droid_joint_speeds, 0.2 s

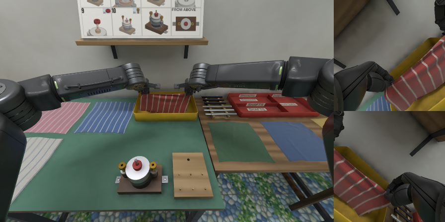R joints 116 27 -119 91 -117 53 -102, 653 -99 143, 21 0 -98, 98 0 21, 0, tips 15 42 102, 18 52 104, 5 45 105, -11 45 102, -23 47 92. L joints 103 31 -100 91 55 -65 71, 652 98 144, 21 0 -98, -98 0 -21, 0, tips 10 -49 100, 20 -46 106, 3 -61 105, -11 -48 102, -23 -49 92. Torso joints 593. Base. Head 0 40. Camera 139 0 473, 76 0 -65, 0 -100 0

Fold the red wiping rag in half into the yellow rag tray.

[-0.21, -0.10, -0.04, -0.25, -0.16, -0.16, 0.04, 1.00, 0.000, 0.000, 0.000, 0.000, 0.000, 0.000, 0.000, 0.000, 0.000, 0.000, 0.000, 0.000, 0.000, 0.000, 0.000, -0.16, -0.10, -0.06, -0.24, -0.16, 0.20, 0.02, 1.00, 0.000, 0.000, 0.000, 0.000, 0.000, 0.000, 0.000, 0.000, 0.000, 0.000, 0.000, 0.000, 0.000, 0.000, 0.000, 0.000, 0.000, 0.000, 0.00, 0.00, 0.00]
